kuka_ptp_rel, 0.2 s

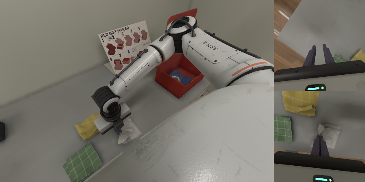R joints 89 27 -114 118 77 -69 90, 337 -85 60, 1 0 -100, 6 -100 0, 2. L joints 86 83 -94 130 80 -81 -79, 347 341 144, 9 0 -100, 79 -60 7, 28. Torso joints 395. Base. Head -36 50. Camera 132 -45 580, 52 -38 -77, -59 -81 0

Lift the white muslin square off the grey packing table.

R: PTP_REL {A1 2.82, A2 1.75, A3 1.86, A4 1.68, A5 3.39, A6 -2.48, A7 -1.30}
R: GRIP(0.0)
L: PTP_REL {A1 0.02, A2 -0.03, A3 0.01, A4 0.04, A5 -0.01, A6 -0.04, A7 0.06}
